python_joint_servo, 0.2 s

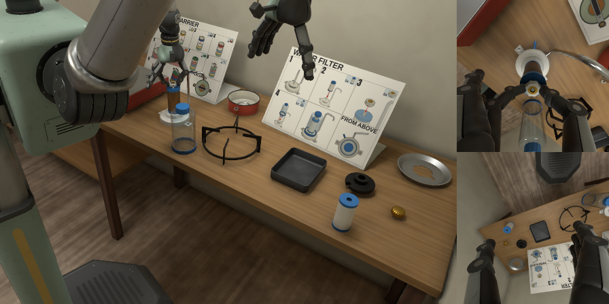R joints -12 146 28 101 -81 54 38, 457 -340 1231, 0 0 -100, 0 100 0, 126, tips 0 -75 145, 23 74 147, 0 74 147, -23 74 147. L joints 112 39 -117 107 -72 12 -51, 516 212 936, 1 0 -100, 89 -46 1, 19, tips 0 19 144, 23 -84 142, 0 -18 146, -23 -89 140. Torso joints 711. Base. Camera -125 -845 1550, 53 60 -60, 77 -64 4
right.servo_j([-0.215, 2.556, 0.497, 1.769, -1.410, 0.948, 0.655])
right.gripper.move(0.126)
right.move_thumb(0.000, -0.075, 0.145)
right.move_index(0.023, 0.074, 0.147)
right.move_middle(0.000, 0.074, 0.147)
right.move_ring(-0.023, 0.074, 0.147)
left.servo_j([1.962, 0.677, -2.048, 1.875, -1.261, 0.210, -0.890])
left.gripper.move(0.019)
left.move_thumb(0.000, 0.019, 0.144)
left.move_index(0.023, -0.084, 0.142)
left.move_middle(0.000, -0.018, 0.146)
left.move_ring(-0.023, -0.089, 0.140)
torso.move(0.711)
base.move(0.000, 0.000, 0.000)

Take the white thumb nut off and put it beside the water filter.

right.servo_j([-0.213, 2.557, 0.497, 1.769, -1.412, 0.949, 0.654])
left.servo_j([1.955, 0.680, -2.033, 1.872, -1.280, 0.209, -0.381])
left.gripper.move(0.004)
left.move_thumb(0.000, -0.014, 0.125)
left.move_index(0.023, -0.079, 0.145)
left.move_middle(0.000, 0.028, 0.114)
left.move_ring(-0.023, -0.085, 0.142)
